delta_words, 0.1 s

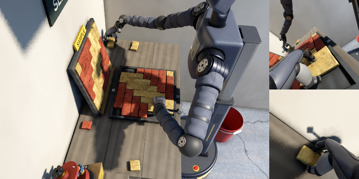R -160 1164 1524, 2 100 0, -99 2 12, 47, tips 15 15 125, 24 77 126, 6 77 126, -10 40 66, -21 39 59. L 180 1149 866, 3 97 23, -11 23 -97, 45, tips 14 -16 124, 24 -75 125, 7 -76 125, -10 -42 56, -22 -42 51. Base. Camera 1176, 2 75 66, 100 -2 0

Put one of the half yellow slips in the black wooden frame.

R right 0 close 16t500500499i500499500m500498499r500500500l500500500 L up 5 open 3t500502500i500497500m500497500r499500500l501501501 B500500500
